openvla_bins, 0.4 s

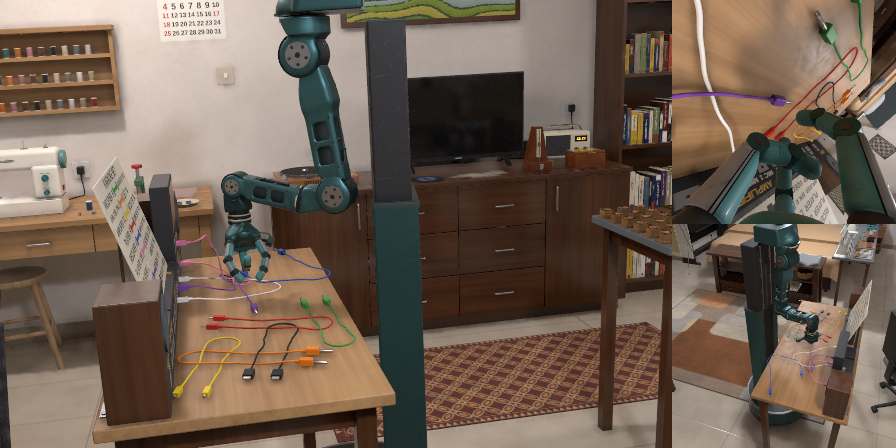R -216 135 1894, 21 86 -46, 16 -50 -85, 37, tips 0 30 106, 22 13 152, -22 13 152. Base. Camera 628, -5 -97 -23

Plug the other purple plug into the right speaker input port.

131 150 122 127 128 127 63 128 128 128 128 128 128 128 128 128 128 128 128
